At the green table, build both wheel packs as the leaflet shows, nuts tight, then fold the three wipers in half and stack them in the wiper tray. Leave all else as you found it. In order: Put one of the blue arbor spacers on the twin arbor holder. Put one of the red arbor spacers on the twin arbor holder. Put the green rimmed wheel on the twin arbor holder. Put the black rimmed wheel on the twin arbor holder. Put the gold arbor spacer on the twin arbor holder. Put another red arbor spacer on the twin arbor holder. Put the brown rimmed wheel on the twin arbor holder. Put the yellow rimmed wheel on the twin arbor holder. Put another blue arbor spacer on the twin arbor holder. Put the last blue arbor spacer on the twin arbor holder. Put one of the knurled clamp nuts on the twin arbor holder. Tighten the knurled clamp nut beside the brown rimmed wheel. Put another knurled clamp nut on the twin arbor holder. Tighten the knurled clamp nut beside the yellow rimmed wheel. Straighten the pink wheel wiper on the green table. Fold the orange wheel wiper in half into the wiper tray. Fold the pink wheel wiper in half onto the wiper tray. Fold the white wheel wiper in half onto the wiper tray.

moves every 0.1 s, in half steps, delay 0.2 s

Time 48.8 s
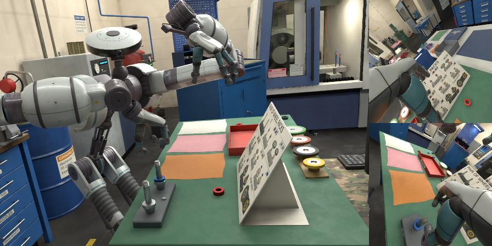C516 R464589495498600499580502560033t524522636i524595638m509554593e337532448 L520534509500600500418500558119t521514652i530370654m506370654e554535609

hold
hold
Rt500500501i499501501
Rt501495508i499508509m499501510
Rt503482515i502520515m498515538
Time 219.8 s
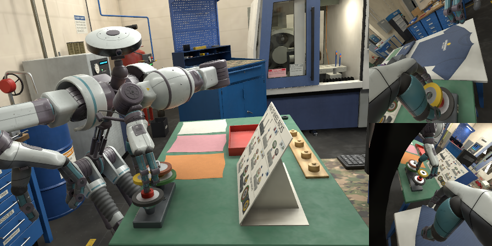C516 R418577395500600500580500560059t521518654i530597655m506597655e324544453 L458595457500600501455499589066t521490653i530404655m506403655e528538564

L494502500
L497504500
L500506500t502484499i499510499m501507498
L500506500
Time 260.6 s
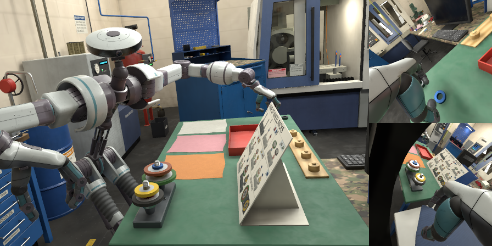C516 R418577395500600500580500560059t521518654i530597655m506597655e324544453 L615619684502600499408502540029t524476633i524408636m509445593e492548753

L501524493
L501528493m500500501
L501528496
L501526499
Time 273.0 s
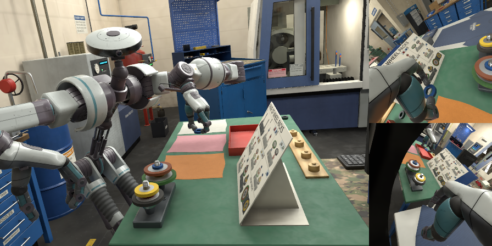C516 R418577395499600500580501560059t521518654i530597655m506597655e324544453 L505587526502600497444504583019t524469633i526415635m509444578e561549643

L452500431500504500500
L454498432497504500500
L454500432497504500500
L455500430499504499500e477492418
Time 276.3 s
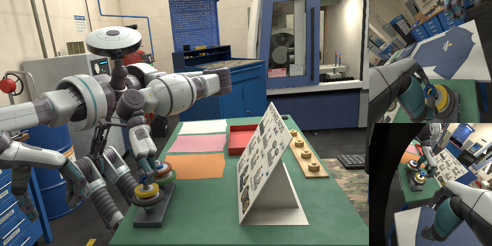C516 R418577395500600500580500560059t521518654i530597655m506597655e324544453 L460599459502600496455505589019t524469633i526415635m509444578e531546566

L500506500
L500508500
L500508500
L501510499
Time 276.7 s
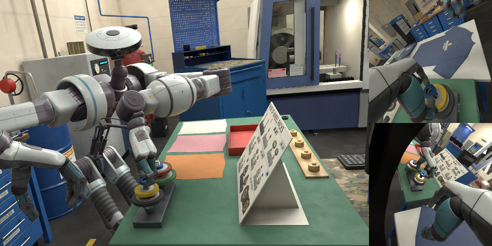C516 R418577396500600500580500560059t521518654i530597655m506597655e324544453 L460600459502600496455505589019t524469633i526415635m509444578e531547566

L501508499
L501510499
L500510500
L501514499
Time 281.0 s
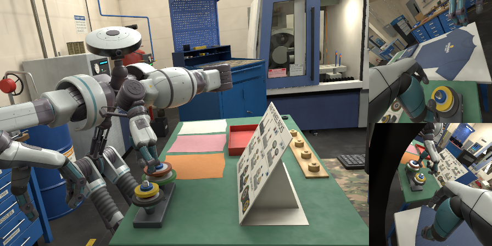C516 R418577395500600500580500560059t521518654i530597655m506597655e324544453 L461590461502600496455505589029t524476634i524408635m509446593e533542568

L542496558504496501500
L542498561504496501500
L542498561504496501500
L543498560501496501500e535496560
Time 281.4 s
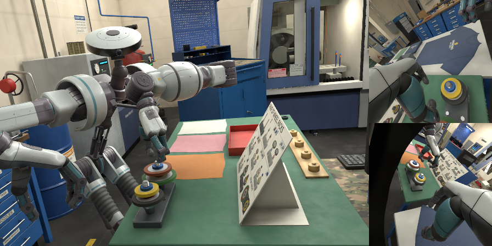C516 R418577395500600500580500560059t521518654i530597655m506597655e324544453 L469587472501600497452503588029t524476634i524408635m509446593e540540578

L543496560501496501500
L543496560504496501500
L539500556504496501500
L532498545503496500500
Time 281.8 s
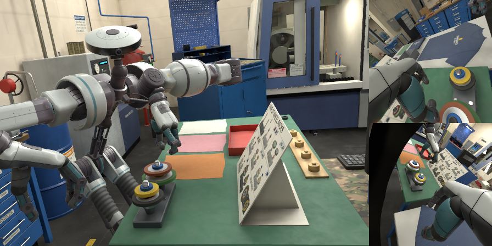C516 R418577395500600500580500560059t521518654i530597655m506597655e324543453 L478587485501600498450502586029t524476634i524408635m509446593e547540591

L523498534
L516498525501498501500
L509500514e505492515
Le500494503
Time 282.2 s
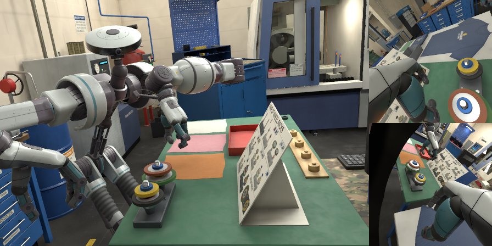C516 R418577396500600500580500560059t521518654i530597655m506597655e324543453 L484586495500600499448501585029t524476634i524408635m509446593e552542601

hold
hold
hold
Lt500502504i499496506
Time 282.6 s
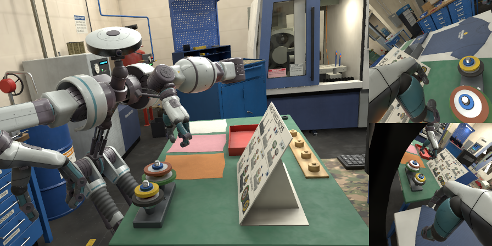C516 R418577395500600500580500560059t521518654i530597655m506597655e324544453 L485586497499600500447500585029t524476634i524408635m509446593e553541603

Lt500511514i497485516
Lt502525518i497472517
Lt499530513i499474510
Lt499525504i501482501
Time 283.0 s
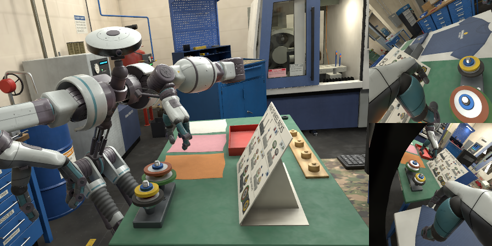C516 R418577396500600500580500560059t521518654i530597655m506597655e324544453 L486586497500600500447500585043t524484644i522395649m509446593e553541603

Lt497512499i501492499
Lt498505499i500497499
hold
L501500501t499500500i499500500
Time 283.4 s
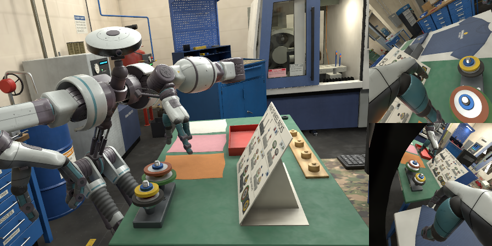C516 R418577395500600500580500560059t521518654i530597655m506597655e324544453 L485586497500600500447500585083t523513652i522372653m509446593e553541603

L508500509i500501500
L514502520500498500500t499498501i500502501
L522502536t499496501i500504501m500500499
L528502547500498500500t500497501i500502501m500499500
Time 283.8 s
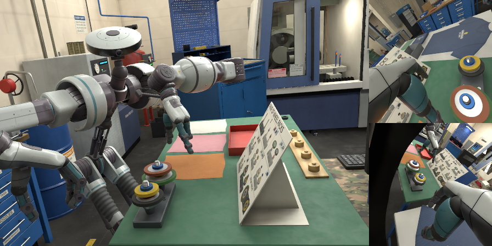C516 R418578395500600500580500560059t521518654i530597655m506597655e324544453 L486586498500600500447500585084t522513652i521372653m509446593e553541604

L537504557500496500500e518502564
L541506563501496499500t500498501i500502501e520498574
L542504567501496499500e520500582
L544504568501496501500i500501500e515506583
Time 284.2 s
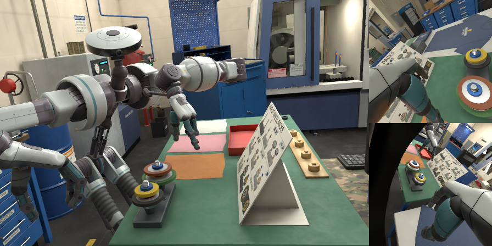C516 R418577395500600500580500560059t521518654i530597655m506597655e324544453 L493587508500600499445500584080t521510653i521374654m509445593e556543615

L544504568501496501500t500498500i500502500e514510587
L545506567501496501500t500497501i500502501m500501499e509506589
L542506567501496499500t500500499i500497499m500501500
L542506567501496499500t500497500i500499499
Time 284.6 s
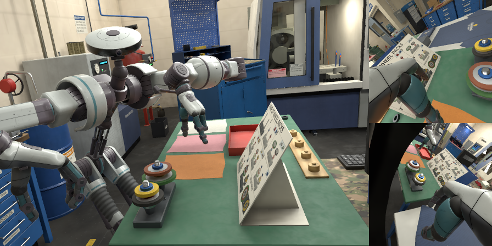C516 R418577395500600500580500560059t521518654i530597655m506597655e324544453 L502588522500600500443500582073t521507654i522381656m509445593e560544632

L542506567500496500500i500502499
L544504565501494501500t500496500i500503500e497508594
L545504567t500497500i500503500e491504594
L544504568501496499500t500497500i500504500e487504596
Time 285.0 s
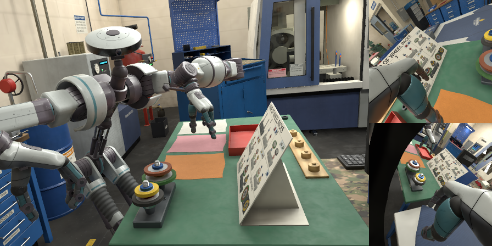C516 R418578395500600500580500560059t521518654i530597655m506597655e324544453 L510589536500600499440500580070t521504654i522382655m509446593e560546652

L542504567500496500500t500497500e483506600
L542504567500496500500t500499500i500501500e477502598
L545506567503496500500t500495500i500504500m500500497
L545504567501494499500t500499500i500502500m500499500
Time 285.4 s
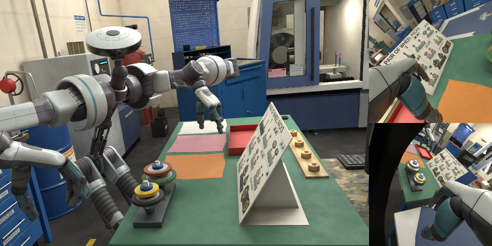C516 R418577395500600500580500560059t521518654i530597655m506597655e324544453 L519590551500600500438500578063t522500654i522386655m509446593e557547672

L544506565t500497500i500503500
L545508561500496500500t500498500i500503500
L548510554501496501500i500504500m500500501
L554512545501494501500t500498500i500504500
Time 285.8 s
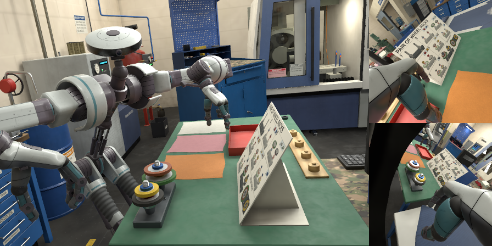C516 R418577395500600500580500560059t521518654i530597655m506597655e324544453 L528591564501600500436501577059t522497654i522389655m509445593e551549692

L559516533500494500500t500498500i500504500e472504550
L561520522500492500500t500496500i500504500e480502538
L566524513501490499500t500493500i500504500
L568528504501490499500t500501500i500501500
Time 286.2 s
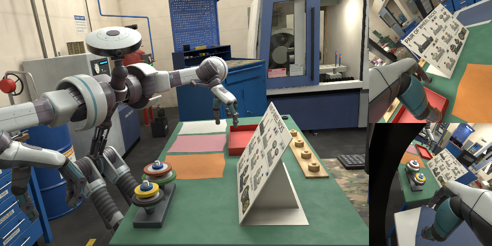C516 R418577396500600500580500560059t521518654i530597655m506597655e324544453 L540594573500600500433500574054t522494654i522394655m509445593e544551706

L572532497500490500500t500497500i500505500m500500497
L572532492499492499500t500500499i500502500m500501500
L566532486499492499500t500495500i500504500
L561528479500490497500t500493500i500505500m500500501
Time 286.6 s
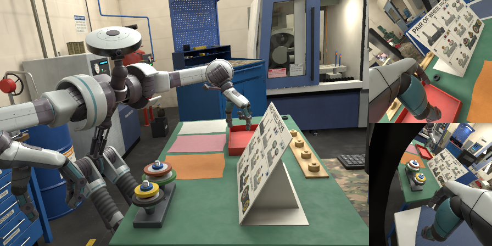C516 R418577395500600500580500560059t521518654i530597655m506597655e324544453 L554600574499600500428499569048t522490654i522399655m509445592e543553708

L555528468t500490500e519506466
L549526457500496500500t500496500i500504500e523504456
L541524448t500497500e525508450
L533524441t500500499i500502500e527512446
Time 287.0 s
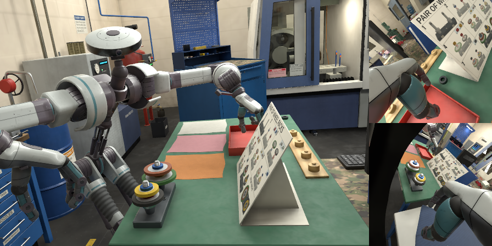C516 R418577396499600500580501560059t521518654i530597655m506597655e324544453 L567606569500600501424500565037t522482653i522403655m509446593e545555704

L526522440500500497500t500495499i500506499m500500498e525512445
L519516445t500498500i500501500m500500501e522506445
L514514457m500500501e516506458
L510510471
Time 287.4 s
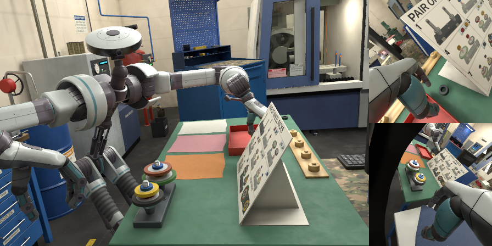C516 R418577395499600500580501560059t521518654i530597655m506597655e324544453 L574611557500600501424499565032t522479653i522408654m509446592e551557692

L505504486
Lt500499500
L500500500
hold
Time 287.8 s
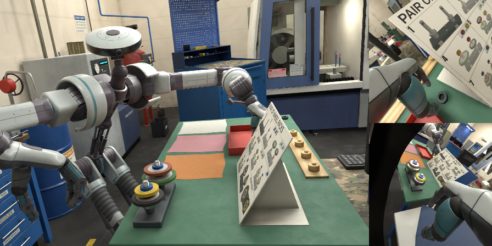C516 R418578395499600500580501560059t521518654i530597655m506597655e324543453 L575613552500600501424500565033t521479653i522406655m509446593e553558685

hold
L501504499
L500510494t500499500i500501500
L500516492
L498520490t500499500
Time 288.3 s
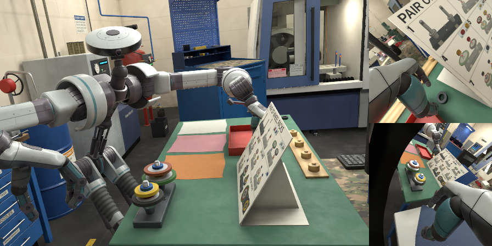C516 R418577395500600500580500560059t521518654i530597655m506597655e324544453 L576613552500600500424500565032t521478653i522406655m509446593e553558685

L498526490t500499500
L498530490497500500500
L498530493
L500526497
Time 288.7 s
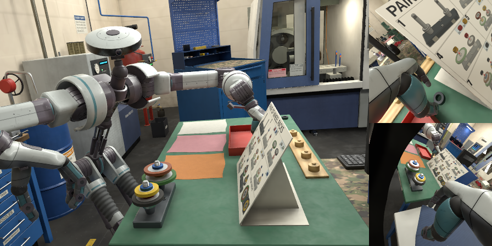C516 R418577395500600500580500560059t521518654i530597655m506597655e324544453 L575618550500600500424500565031t522477653i522407655m509446593e554560683

L500520500
L499516499
L499508499
hold
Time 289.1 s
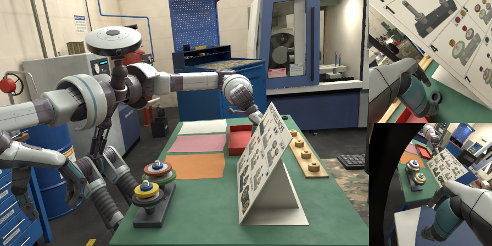C516 R418577395500600500580500560059t521518654i530597655m506597655e324544453 L575623549500600499424500565030t522477653i522407655m509446593e554563683

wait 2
L499504501
L499510501
L499512501
L500512500
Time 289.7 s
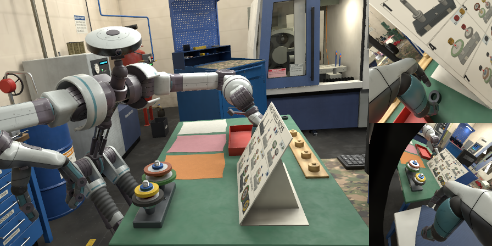C516 R418577395500600500580500560059t521518654i530597655m506597655e324544453 L575623549500600499424501565030t522477653i522407655m509446593e554564683

L500512500
L500512500e501496499
L500508500e501496499
L500506500
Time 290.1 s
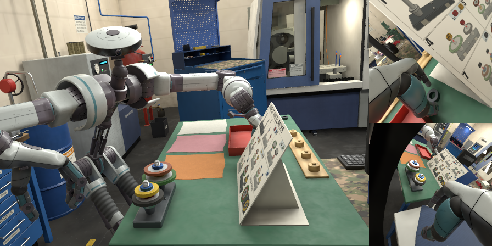C516 R418577395500600500580500560059t521518654i530597655m506597655e324544453 L575626549500600499424501565030t522477653i522407655m509446593e554565683

L500506500
L500506500
L500506500
L500500500
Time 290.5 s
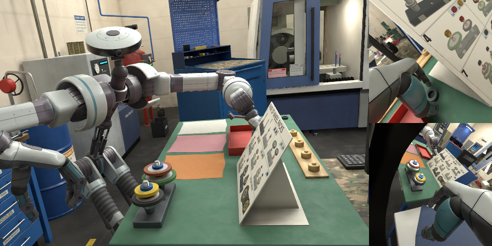C516 R418577395500600500580500560059t521518654i530597655m506597655e324544453 L575628549500600499424501565030t522477653i522407655m509446593e554564683

hold
hold
hold
hold
Li499500499
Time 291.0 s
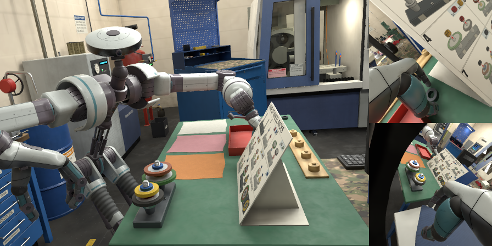C516 R418577395500600500580500560059t521518654i530597655m506597655e324544453 L575628549500600499424501565030t522477653i522407655m509446593e554565683

Li500502500
Lt500496500i500505500
Lt500495500
Li501506500
Lt500496500i501505500
Lt500496500i501505500
Lt500501500i501506500
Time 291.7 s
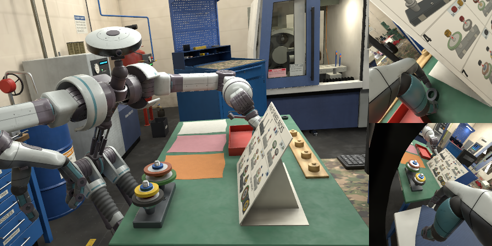C516 R418577395500600500580500560059t521518654i530597655m506597655e324544453 L575628549500600499424501565024t522473653i522412655m509446593e554565683

Li500505500
Lt500498500i500502500
Lt500492499i500505499m500500498
Lt500488498i501509497m500501496
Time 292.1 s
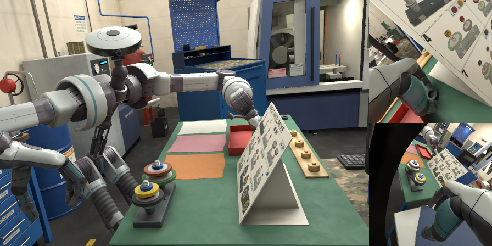C516 R418577395500600500580500560059t521518654i530597655m506597655e324544453 L575627549500600499424501565021t522473653i523417655m509446593e554565683

Lt501488498i502512497
Lt501487498i502513497m500500496
Lm500500496
Li502512497m500500496
Lt501488497m500500496
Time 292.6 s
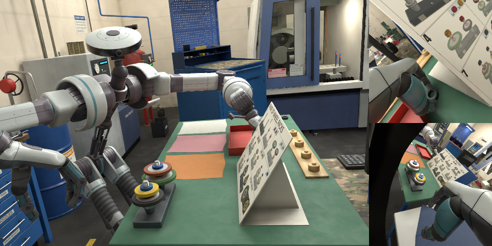C516 R418577395500600500580500560059t521518654i530597655m506597655e324544453 L575628549500600499424501565017t521470653i523418655m509446589e554565683

hold
Li501512497m500500496
hold
Lm500499497
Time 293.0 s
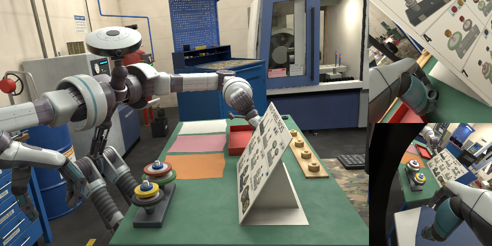C516 R418577395500600500580500560059t521518654i530597655m506597655e324544453 L575628549500600499424501565017t521470653i523418655m509446584e554565683

hold
hold
L501498501m500499499
L501494501
L500488500
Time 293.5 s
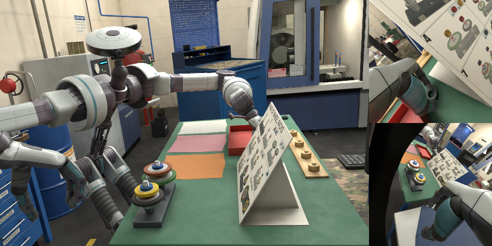C516 R418577395500600500580500560059t521518654i530597655m506597655e324544453 L575628549500600499424501565018t521470653i523418655m509445580e554565683

L499484499
L499480499
L500478500
L501474501
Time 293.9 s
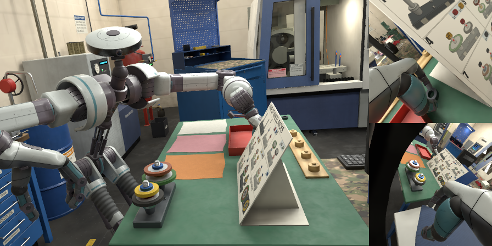C516 R418577395500600500580500560059t521518654i530597655m506597655e324544453 L575626549500600499424501565018t521470653i523418655m509444579e554564683

L500472506
L501468511
L504466517
L504472514
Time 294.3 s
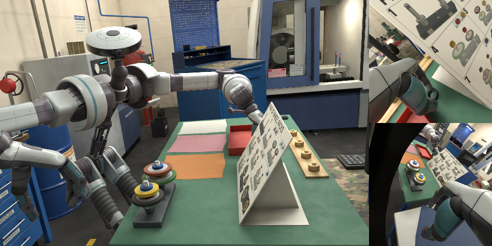C516 R418577395500600500580500560059t521518654i530597655m506597655e324544453 L575621549500600499424501565018t521470653i523418655m509444579e554562684

hold
L500498500
hold
hold
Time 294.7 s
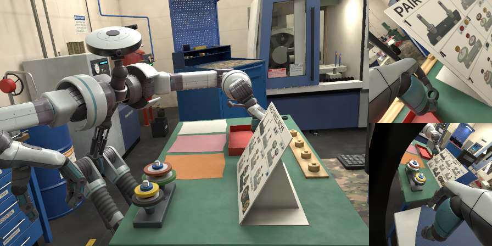C516 R418577396500600500580500560059t521518654i530597655m506597655e324544453 L575615552500600499424501565018t521470653i523418655m509444579e553560686

L498496506
L494490516
L488482529e490484529
L481474539501502501500
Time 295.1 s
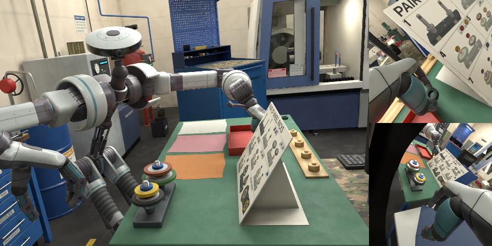C516 R418578395500600500580500560059t521518654i530597655m506597655e324544453 L575615552500600499424500565018t521470653i523418655m509444579e553560686

L477468549
L474464557
L468462557500502500500
L462462549
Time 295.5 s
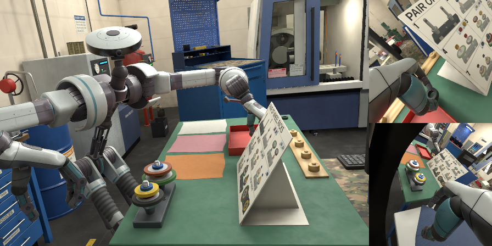C516 R418577395500600500580500560059t521518654i530597655m506597655e324544453 L572611560500600500424500565018t521470653i523418655m509444579e550557694

L454464537503504500500
L448464526501508501500
L440466516501510501500e490480518
L435464509501510501500
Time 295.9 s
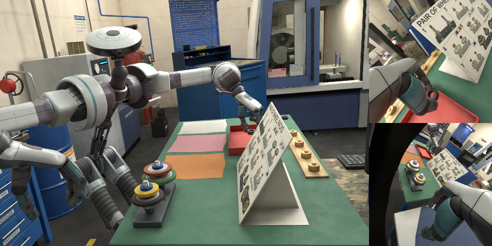C516 R418577396500600500580500560059t521518654i530597655m506597655e324544453 L564603570501600500425501567018t521470653i523418655m509444579e545555704

L429464504501510501500
L428466503501510501500
L431466500501508501500
L432468496500508503500
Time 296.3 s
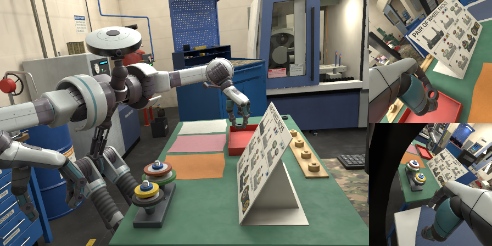C516 R418577396500600500580500560059t521518654i530597655m506597655e324544453 L550596573500600500430500572018t521470653i523418655m509444579e543552707

L434474487499510501500
L436478478500508500500e519482466
L441484467501506501500
L442488457501504501500
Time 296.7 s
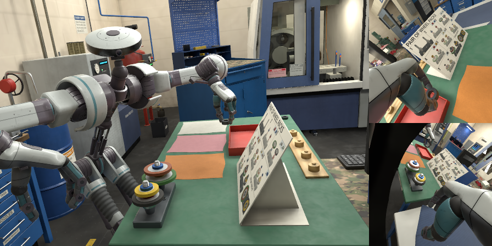C516 R418577396500600500580500560059t521518654i530597655m506597655e324544453 L536589572500600500435500576018t521470653i523418655m509444579e545550705

L446492449501504501500
L447494442
L448496441499504501500e530488409
L448498441e526484408
